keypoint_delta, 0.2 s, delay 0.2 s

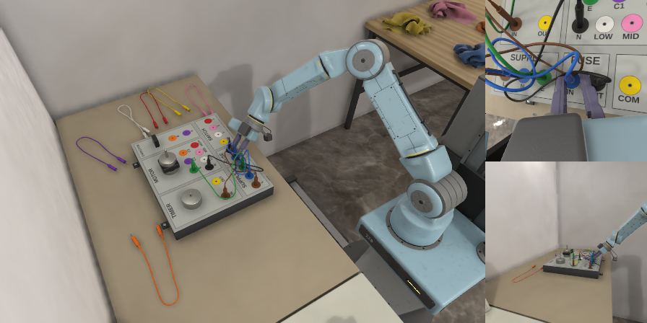R -27 844 805, -50 69 -52, -69 3 72, 20. Base. Camera 918, -1 74 67, 100 2 0

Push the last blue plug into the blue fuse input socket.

R505489503500502502500502502 B500500500
